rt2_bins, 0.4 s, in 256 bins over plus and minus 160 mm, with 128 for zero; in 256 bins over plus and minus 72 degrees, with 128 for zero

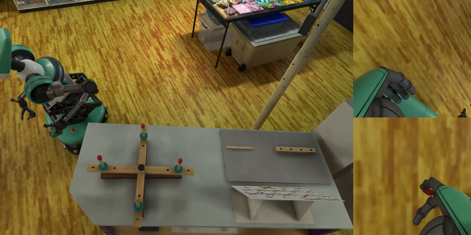R 363 -327 175, 57 41 -71, -58 -41 -71, 76, tips 15 7 124, 22 129 107, 4 65 125, -13 131 104, -28 67 109. L 224 218 522, 7 -91 -42, -50 -39 77, 52, tips 15 -13 124, 21 -80 125, 4 -81 125, -12 -80 121, -27 -83 110. Base. Camera 220 1518 2077, -43 -41 -80, -75 65 8

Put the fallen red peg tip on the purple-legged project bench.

0 140 153 156 126 131 153 53 128 128 128 128 128 128 128 128 128 128 128 128 128 128 128 128 128 128 128 128 128 116 128 128 128 128 128 128 128 128 128 128 128 128 128 128 128 128 128 128
